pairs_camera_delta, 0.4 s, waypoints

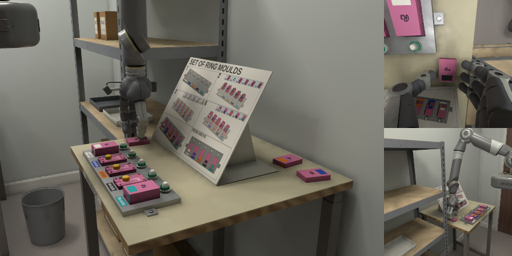R -176 5 1145, -1 95 31, -39 -29 87, 56, tips 0 -41 175, 30 39 178, 0 39 177, -30 39 178. Base. Camera 376, 0 -96 -28

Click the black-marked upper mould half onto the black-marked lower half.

position x=-1 y=+23 z=+5 rotation rx=+0.1 ry=+0.1 rz=+0.0 grip=+1 thumb thumb_x=+0 thumb_y=+0 thumb_z=+0 index index_x=+0 index_y=-1 index_z=+0 middle middle_x=+0 middle_y=+0 middle_z=+0 ring ring_x=+0 ring_y=+0 ring_z=+0 | base forward=+0 left=+0 turn_left=+0.0
